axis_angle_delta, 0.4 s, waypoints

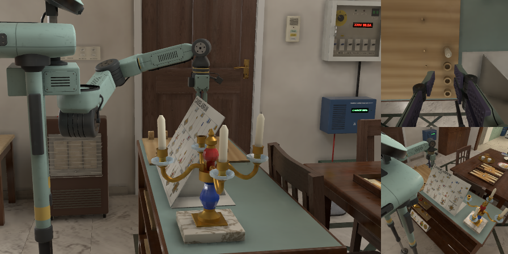R 687 201 188, -1 -1 -100, -13 -99 1, 36. Base. Camera 151 -1523 515, 27 94 -21, 96 -27 2

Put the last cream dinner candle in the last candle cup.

position: 2.6 -1.4 -4.0; rotation: 0.47 -0.88 0.04 0.5
base: 0.0 0.0 0.0
